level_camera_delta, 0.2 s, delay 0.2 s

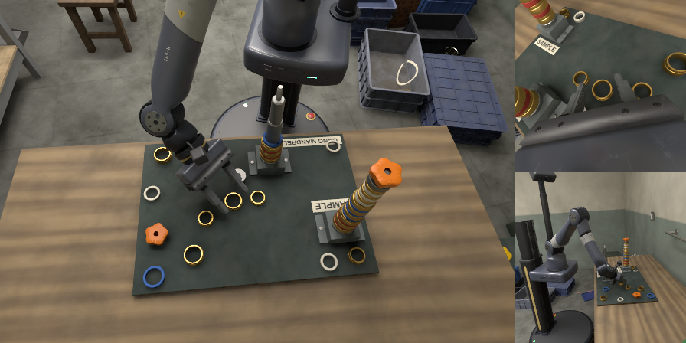R -28 631 273, 59 65 -47, -62 -1 -79, 53. Base. Camera 674, 4 88 47, 100 -4 0

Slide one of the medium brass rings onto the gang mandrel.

R500515500500500500500 B500500500
